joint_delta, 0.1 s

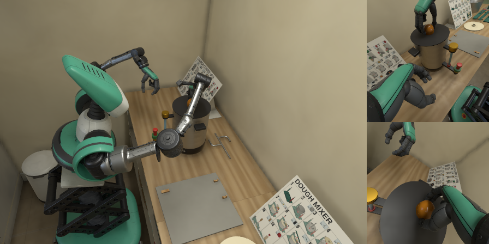R joints 120 13 -73 63 111 -81 -25, 571 62 294, 0 -1 -100, 17 98 -1, 45, tips 15 14 124, 24 75 125, 6 75 125, -10 40 66, -21 39 59. L joints 115 91 -65 122 123 -86 24, 377 252 269, -30 -31 -90, -90 41 15, 37, tips 15 -20 124, 24 -73 125, 6 -73 125, -10 -40 66, -22 -39 60. Torso joints 144. Base. Camera 166 -917 1034, 27 72 -64, 95 -30 6

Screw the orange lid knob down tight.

R536550440624408578783482t502519497i499493499m500493498r500500497l500500497 L496504496502499504496501t500500500m500500500r500499499l500500500 T502 B500500500
